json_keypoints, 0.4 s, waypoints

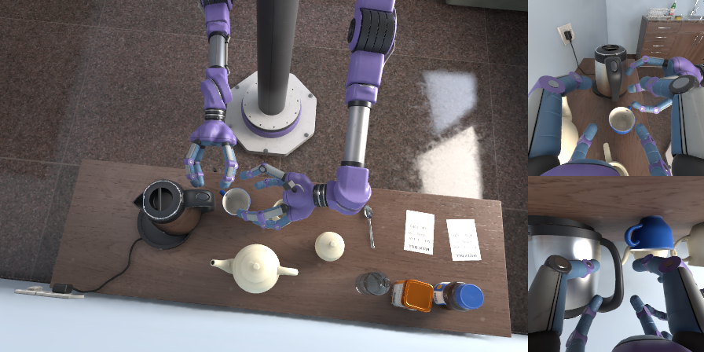R 651 -264 130, 95 -14 -28, 29 67 68, 87, tips 0 -53 179, 53 0 179, 0 54 179, -53 0 179. L 728 -148 197, -13 -91 -39, -74 -17 65, 119, tips 0 70 179, 70 0 179, 0 -69 179, -70 0 178. Camera 978 -147 1232, -29 3 -96, 9 100 1
{"right": {"points": [536.5, -247.7, 163.4, 634.9, -300.0, 93.9, 666.4, -228.3, 166.6], "thumb": [0.0, -52.7, 178.9], "index": [53.3, 0.0, 179.1], "middle": [0.4, 53.7, 178.6], "ring": [-53.0, 0.0, 179.1]}, "left": {"points": [744.1, -38.8, 244.0, 676.5, -160.0, 242.6, 779.5, -136.3, 151.8], "thumb": [0.0, 69.8, 178.9], "index": [70.0, -0.3, 178.6], "middle": [-0.1, -69.2, 178.6], "ring": [-69.8, 0.2, 178.4]}}

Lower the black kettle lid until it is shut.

{"right": {"points": [583.7, -247.7, 159.3, 686.9, -289.4, 102.3, 708.3, -242.8, 150.0], "thumb": [0.0, -31.6, 178.9], "index": [31.9, 0.0, 179.2], "middle": [0.4, 34.1, 178.7], "ring": [-31.0, 0.0, 179.3]}, "left": {"points": [744.5, -38.8, 243.5, 676.8, -160.0, 242.3, 780.1, -136.3, 151.2], "thumb": [0.0, 69.7, 178.9], "index": [70.6, -0.1, 178.7], "middle": [-0.2, -69.6, 178.7], "ring": [-70.1, 0.1, 178.4]}}
